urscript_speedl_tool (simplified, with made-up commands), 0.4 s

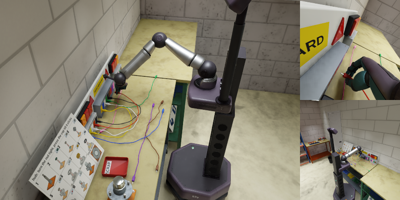R -231 1150 1547, -24 97 5, 19 0 98, 7, tips 15 37 124, 23 59 125, 7 59 124, -10 43 56, -22 42 51. Base. Camera 2070, 0 62 78, 100 0 0

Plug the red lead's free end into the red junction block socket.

speedl(in_tool([0.023, -0.001, 0.000, -0.02, -0.17, 0.00]), a=5)
rq_move(255)
set_thumb([0.000, 0.000, 0.000])
set_index([0.000, 0.000, 0.000])
set_middle([0.000, 0.000, 0.000])
set_ring([0.000, 0.000, 0.000])
set_little([0.000, 0.000, 0.000])
set_base([0.000, 0.000, 0.000])
